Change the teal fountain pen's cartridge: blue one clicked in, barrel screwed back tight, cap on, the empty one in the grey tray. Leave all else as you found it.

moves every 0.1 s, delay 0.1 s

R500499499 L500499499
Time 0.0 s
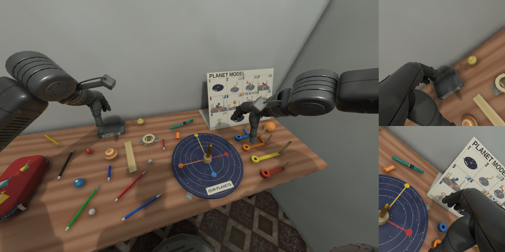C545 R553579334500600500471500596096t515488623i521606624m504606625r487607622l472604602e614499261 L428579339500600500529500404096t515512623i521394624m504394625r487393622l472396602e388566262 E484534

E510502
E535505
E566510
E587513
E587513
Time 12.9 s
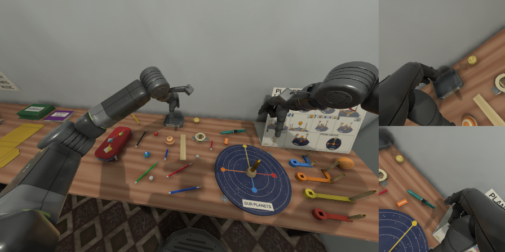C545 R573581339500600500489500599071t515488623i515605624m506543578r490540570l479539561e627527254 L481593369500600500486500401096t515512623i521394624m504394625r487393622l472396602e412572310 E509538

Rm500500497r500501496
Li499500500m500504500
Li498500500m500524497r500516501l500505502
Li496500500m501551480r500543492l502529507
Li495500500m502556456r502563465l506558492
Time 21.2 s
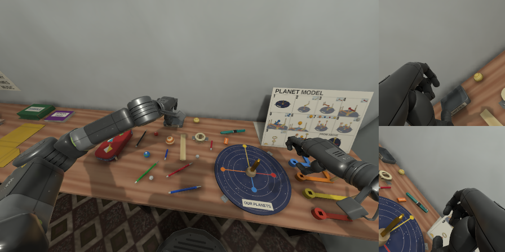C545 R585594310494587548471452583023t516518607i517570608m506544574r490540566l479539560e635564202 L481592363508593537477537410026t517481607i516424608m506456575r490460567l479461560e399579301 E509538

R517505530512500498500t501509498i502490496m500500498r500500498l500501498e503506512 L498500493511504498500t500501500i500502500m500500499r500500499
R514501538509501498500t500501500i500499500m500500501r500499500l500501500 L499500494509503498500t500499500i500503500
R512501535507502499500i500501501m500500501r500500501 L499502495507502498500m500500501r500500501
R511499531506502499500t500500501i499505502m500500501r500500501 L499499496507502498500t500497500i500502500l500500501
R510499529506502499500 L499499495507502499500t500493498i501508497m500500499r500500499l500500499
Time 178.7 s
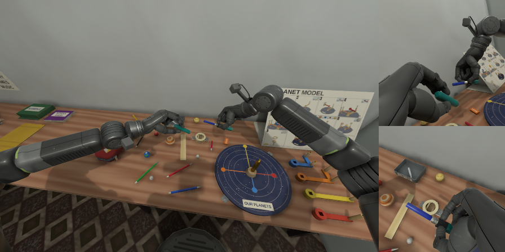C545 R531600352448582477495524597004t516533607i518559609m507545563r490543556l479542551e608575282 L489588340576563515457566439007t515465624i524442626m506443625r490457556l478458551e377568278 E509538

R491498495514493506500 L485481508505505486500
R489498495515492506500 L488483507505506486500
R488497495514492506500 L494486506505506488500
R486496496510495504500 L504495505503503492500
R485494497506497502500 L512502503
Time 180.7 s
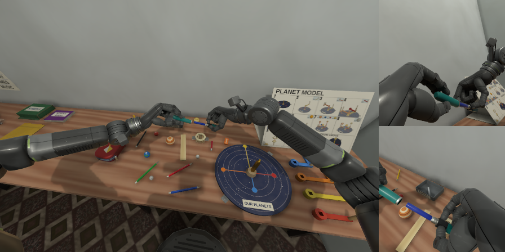C545 R520597350441581491480497598004t516533607i518559609m507545563r490543556l479542551e609582278 L489582345590542513470580448007t514465624i523442625m506443626r490457556l478458551e379561284 E509538

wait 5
Lt503489497m500503498
hold
hold
hold
hold
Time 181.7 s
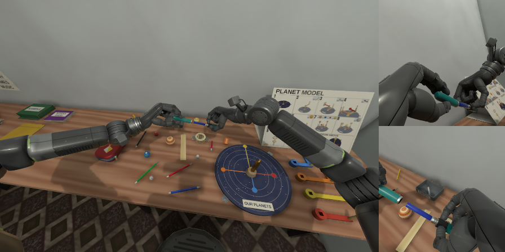C545 R520597350441581491480497598004t517533607i518559609m507545563r490543556l479542551e609582278 L489582345590542513470580448007t514465625i523442625m506443625r490457556l478458551e379561284 E509538

hold
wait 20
Rt502524484i506476480
hold
hold
hold
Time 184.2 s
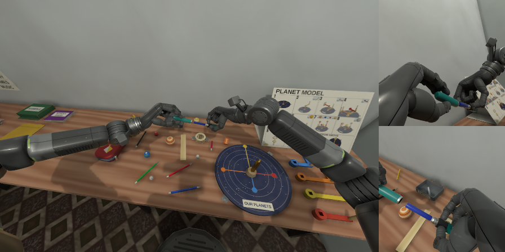C545 R520597350441581491480497598004t516533607i518559609m507545563r490543556l479542551e609582278 L489582345590542513470580448007t514465625i523442625m506443625r490457556l478458551e379561284 E509538

hold
hold
hold
hold
hold
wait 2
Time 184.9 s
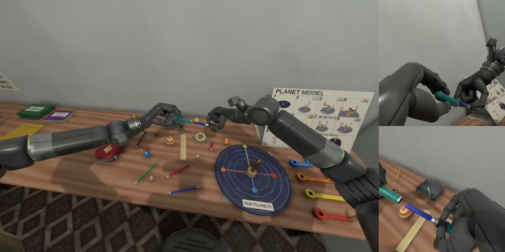C545 R520597350441581491480497598004t516533607i518559609m507545563r490543556l479542551e609582278 L489582345590542513470580448007t514465625i523442625m506443625r490457556l478458551e379561284 E509538

hold
hold
hold
hold
hold
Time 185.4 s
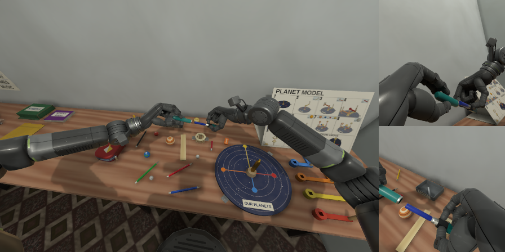C545 R520597350441581491480497598004t515533607i518559609m507545563r490543556l479542551e609582278 L489582345590542513470580448007t514465625i523442625m506443625r490457556l478458551e379561284 E509538

hold
hold
hold
hold
hold
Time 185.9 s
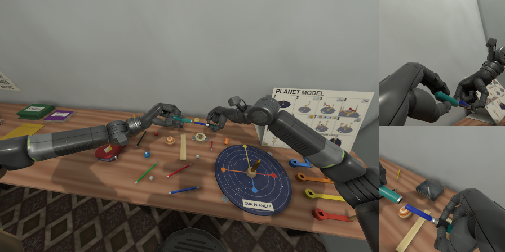C545 R520597350441581491480497598004t515533607i518559609m507545563r490543556l479542551e609582278 L489582345590542513470580448007t514465625i523442625m506443625r490457556l478458551e379561284 E509538

hold
L503499498
L506500497501500499500
L508500497
L507500497501499499500
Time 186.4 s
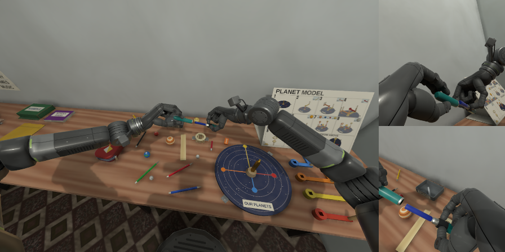C545 R520597350441581491480497598004t515533607i518559609m507545563r490543556l479542551e609582278 L490582345590541513470580448007t514465625i523442625m506443625r490457556l478458551e380561284 E509538

hold
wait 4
L501499499
hold
hold
hold
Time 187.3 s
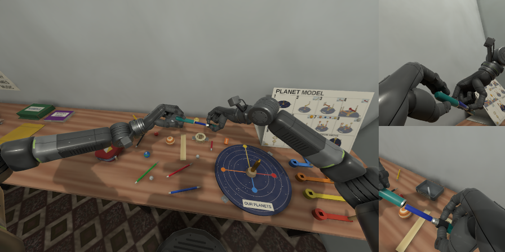C545 R520597350441581491480497598004t514533607i518559609m507545563r490543556l479542551e609582278 L492582345590541514471581449007t514465625i523442625m506443625r490457556l478458551e380563285 E509538

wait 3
Rt506524484
hold
L502498497500499501500
L504495494501496504500
L504494493502495505500
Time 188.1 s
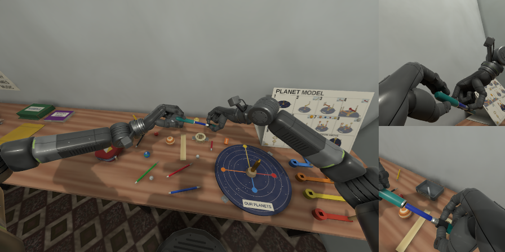C545 R520597350441581491480497598004t515533607i518559609m507545563r490543556l479542551e609582278 L492582344590542515471580448007t514465625i523442625m506443625r490457556l478458551e380563284 E509538

L503496495
hold
R500499499 L501499499
hold
hold
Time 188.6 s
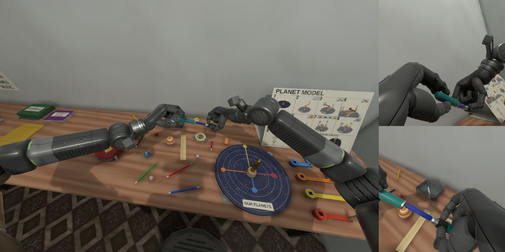C545 R520597350441581491480497598004t516533607i518559609m507545563r490543556l479542551e608582278 L493581343587545519470580448007t514465625i523442625m506443625r490457556l478458551e379564283 E509538

hold
Ri505477481
hold
hold
hold
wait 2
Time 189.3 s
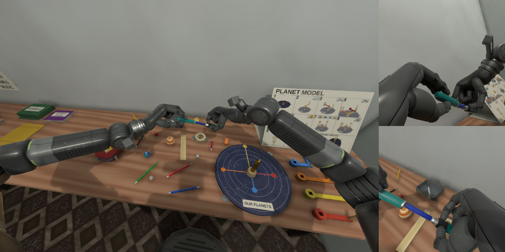C545 R520597350441581491480497598004t516533608i519559609m507545563r490543556l479542551e608582278 L493581343587545519470580448007t514465625i523442625m506443625r490457556l478458551e379564283 E509538

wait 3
L499500502499502498500
L499502504499504496500
L501502503499504497500
L503502501
L504501500t501489496i499508497
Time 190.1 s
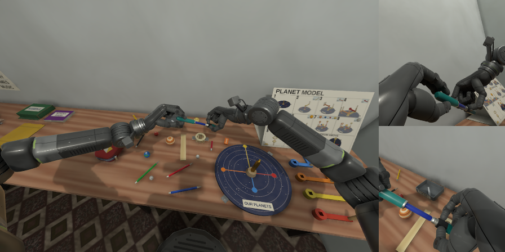C545 R520597350441581491480497598004t516533608i519559609m507545563r490543556l479542551e608582278 L493582344590542514471581448007t514465625i523442625m506443625r490457556l478458551e380563285 E509538

L505501499
hold
hold
hold
hold
hold
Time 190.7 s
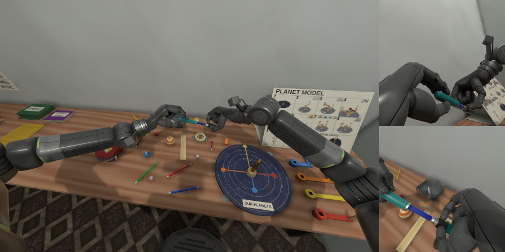C545 R520597350441581491480497598004t516533608i519559609m507545563r490543556l479542551e608582278 L494582345590542514471580448007t514464624i524443625m506443625r490457556l478458551e381564286 E509538

hold
hold
Rt505525483i505477483 Lt503489497m500503499
hold
hold
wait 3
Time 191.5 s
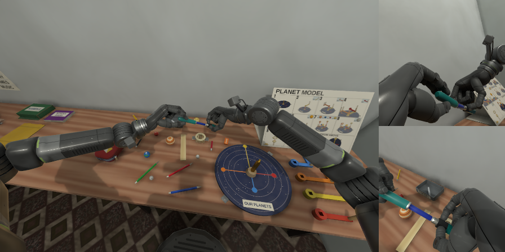C545 R520597350441581491480497598004t517533608i518559609m507545563r490543556l479542551e608582278 L494582345590542514471580448007t514465624i524442625m506443625r490457556l478458551e381564286 E509538

hold
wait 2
L501499499e500505499
Le500512497
Le499516495
Le500518495
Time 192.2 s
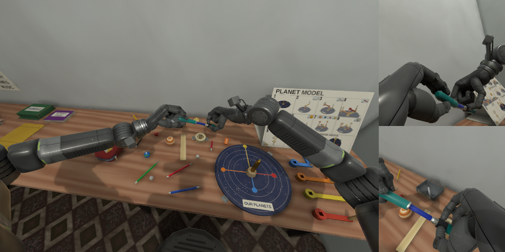C545 R520597350441581491480497598004t517533608i518559609m507545563r490543556l479542551e608582278 L494582345590542514471580448007t514465624i524442625m506443625r490457556l478458551e381566285 E509538

Le501518495
Le501517495
Lt504489497e501516495
Le502515496
Le502514496
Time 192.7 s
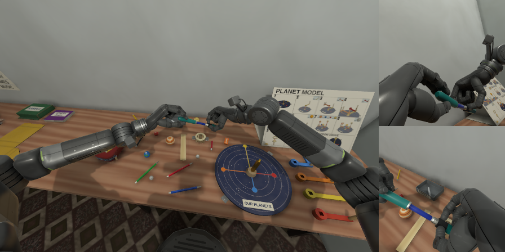C545 R520597350441581491480497598004t517533608i518559609m507545563r490543556l479542551e609582278 L494582345590542514471580448007t515465624i524442625m506443625r490457556l478458551e381575282 E509538

Le503514496
Le503513496
Le503512496
L501500499e503512498
L507502500e506512502
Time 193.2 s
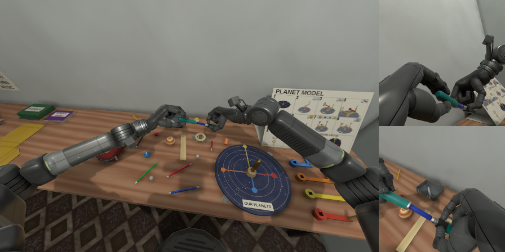C545 R520597350441581491480497598004t517533608i518559609m507545563r490543556l479542551e609582279 L494583345590542514471580448007t515465624i524442625m506443625r490457556l478458551e382583280 E509538

L513504501500499501500
L516505501501499502500
L517506501501499502500
L517506501501498502500
L515506501497497501500
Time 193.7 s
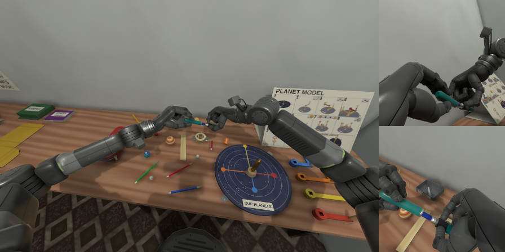C545 R520597350441581491480497598004t517533608i518559609m507545563r490543556l479542551e608582278 L500585346589544516470580449007t515465624i524442625m506443625r490457556l478458551e386587282 E509538

L511503500480489497500t501489497m500502500
L506501499462480493500
L502500498452475491500e519533492
L501500499450474491500
L502499500449474491500
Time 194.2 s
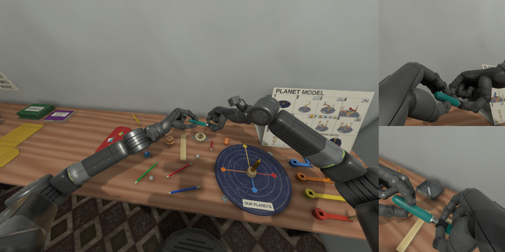C545 R520597350441581491480496598004t517533608i518559609m507545563r490543556l479542551e609582279 L504587346588545517496543410007t514464624i524442625m506443626r490457556l478458551e393599281 E509538

L502500499448474490500
L502500499449474491500e542503531
L502500499450474491500
L502499499449474491500e541487535
L502499499449475491500
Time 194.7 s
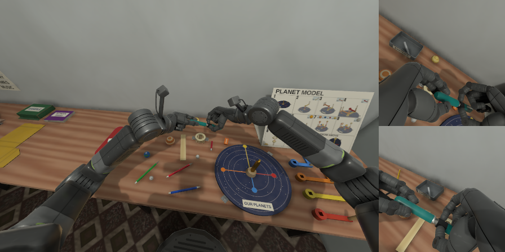C545 R520597350441581491480497598004t518533608i518559609m507545563r490543556l479542551e608582278 L505588347588544517538455419007t514464625i524442625m506443626r490457556l478458551e412604293 E509538

L502499499449475492500e538484527
L502500499449475491500e526479524
L501499499450474491500e521481519
L500499500452476492500e528494511
L501499499468484494500t505490497m500504498
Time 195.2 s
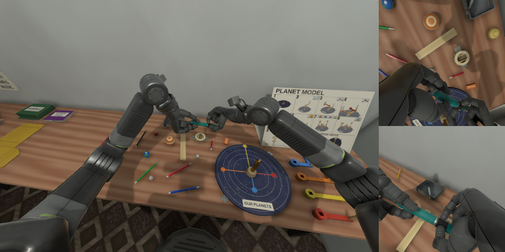C545 R519597349441581491480497598004t517533607i518559609m507545563r490543556l479542551e608582278 L506588347588545518544411506007t513464624i524442625m506442626r490457556l478458551e428596305 E509538

L501500499487494498500t506492498i498507498
Lt506491497m500506497
Lt506492498m500504498
Lt506490497m500505498
Lt507489497
hold
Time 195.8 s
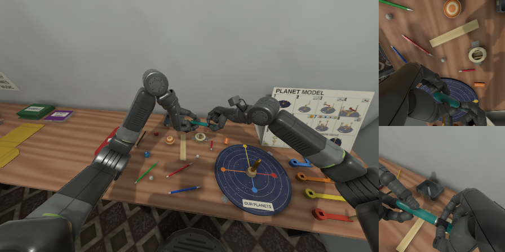C545 R520597350441580491480497598004t517533607i518559610m507545563r490543556l479542551e608582278 L506588347588545517540412527007t513465624i524443625m506442626r490457556l478458551e434596306 E509538

L500498499506503501500
L500498499518509503500e476490501
L499499499531516505500e463486499
L499499499541521507500
L499499499547524508500
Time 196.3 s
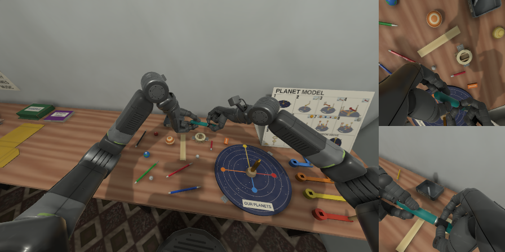C545 R520597350441580491480497598004t517533607i518559609m507545563r490543556l479542551e608582278 L506588347588545517546412493007t516465625i524442626m506443626r490457556l478458551e426593306 E509538

L500499499549525509500
L500499499549525509500t501489496i498509496m500501499
L500499499549525509500
L500499499550525509500
L500498499550525509500t500490497
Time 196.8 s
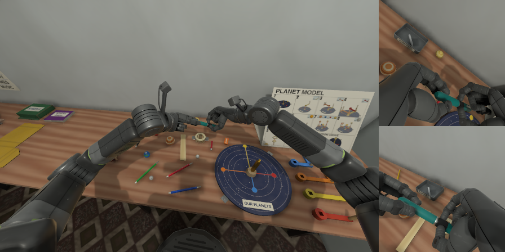C545 R520597350441580491480497598004t518533607i518559609m507545563r490543556l479542551e608582278 L506588347588545516535463414007t517465624i524442625m506444625r490457556l478458551e409596297 E509538

L500498499549525508500
L501498499550526508500e470496475
L501499499550525508500
Rt503524483i506477481 L501499498550525508500
L501499498550526508500
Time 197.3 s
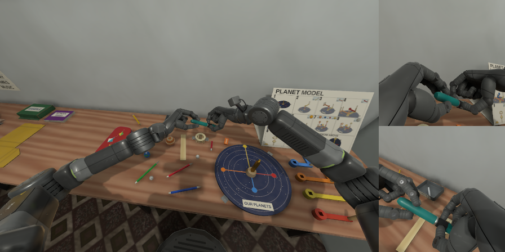C545 R520597350441580491480497598004t517533607i518559609m507545563r490543556l479542551e608583278 L506589347587545517492549413007t516465624i523442625m506444625r490457556l478458551e394596285 E509538

L501497499549526508500
L501498498549525508500t500489497i499508498e506492513
L501498498550526509500
L501499497549526509500
L501498498549526509500
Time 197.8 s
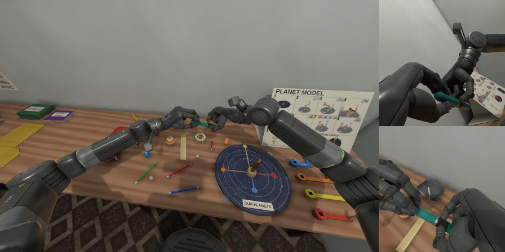C545 R520597350441580491480497598004t517533607i518559609m507545563r490543556l479542551e608583278 L506589347588545518456589492007t515465624i524443625m506443625r490457556l478458551e394591288 E509538

L501498497549526509500
L501498498549526509500
L501498498549526509500
L501498498549526510500
L501498498549525510500
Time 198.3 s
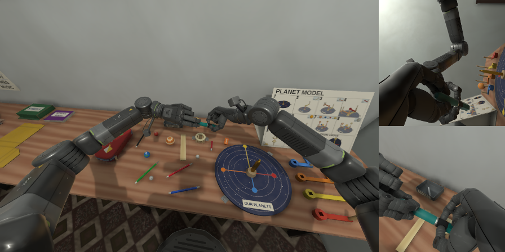C545 R520597350441581491480497598004t517533607i518559609m507545563r490543556l479542551e608582278 L506589347588544517464540584007t514465625i524443625m506443625r490457556l478458551e407582304 E509538

L501499498549525509500
L501499498549525509500
L500499498549525510500
L500499498549525510500
L501498498550525510500
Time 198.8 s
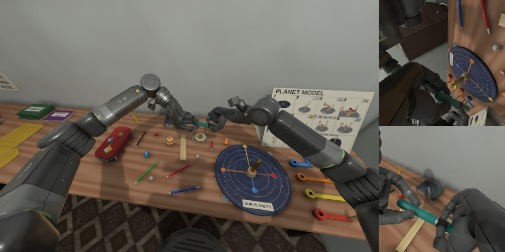C545 R520597350441581491480497598004t517533607i518559609m507545563r490543556l479542551e608582278 L506589347588544517501462593007t514465625i524443626m506443625r490457556l478458551e412572309 E509538

L501499499550525509500
L500499499549525509500t503489496
Rt503524484i506476480 L500499499548525509500
L500499499549525510500
L500499499549524509500
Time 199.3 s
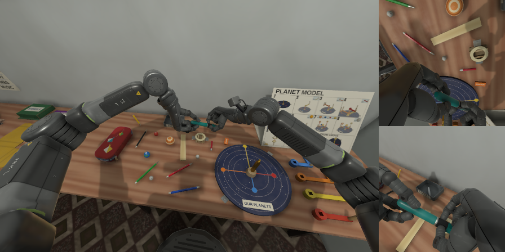C545 R520597350441581491480497598004t517533607i518559609m507545563r490543556l479542551e608582278 L506589347588544516541411521007t515465624i524443626m506443625r490457556l478458551e409564310 E509538

L500498500550524509500
L500499500550525509500
L500499499550525509500
L500499499545523508500e481507487
L500499499538519507500
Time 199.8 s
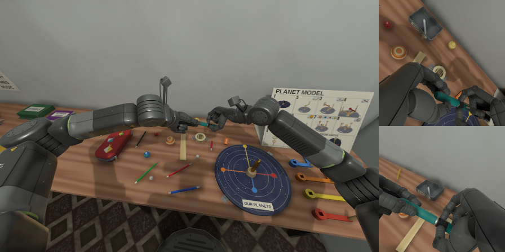C545 R520597350441581491480497598004t517533607i518559609m507545563r490543556l479542551e608582278 L506589347588545516543442431007t515465624i524442626m506443625r490457556l478458551e401564305 E509538

L500498499526513505500t501490497i498508497
L501498499513506502500
hold
hold
hold
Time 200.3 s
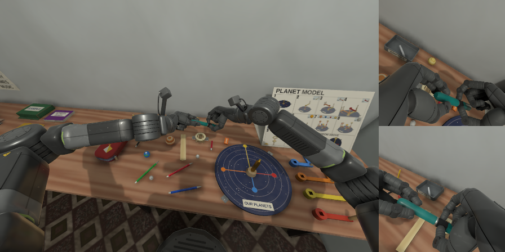C545 R520597350441580491480496598004t517533607i518559609m507545563r490543556l479542551e608582278 L506588347588545517533470411007t515465624i524443626m506443625r490457556l478458551e396566301 E509538

Le500506499
Le502515498
Le504522497
Le506526497
Le506527496
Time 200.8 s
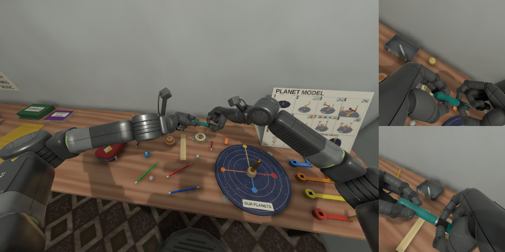C545 R520597350441580491480497598004t517533607i518559609m507545563r490543556l479542551e608583278 L506589347588545517533469411007t515465624i524443626m506443625r490457556l478458551e397572300 E509538

Le507528495
L500499499t501494499i499504499m500501500e507523496
L500499499499499500500t500499500i500501500m500501500e504513498
L501499499499499499500t500501500i500499500m500499500
L501499499499499499500t500501500i500499500m500498500
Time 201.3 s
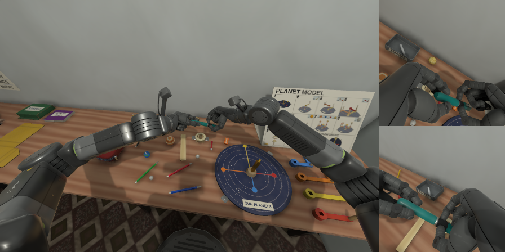C545 R520597350441580491480497598004t517533607i518559609m507545563r490543556l479542551e608583278 L506588347588545517533468411008t515466624i524442626m506443626r490457556l478458551e400583298 E509538

Rt502524484 L500500499497499499500t500502500i500498500m500497500
L500499499495497499500t500503500i500497500m500497500
L500498500489494498500t500508500i500491500m500490500r500501502l500501501
L500499499480490497500t500508500i499490500m500490500r500500504l501502506
L500499499469485495500i499493500r500501505l500501504
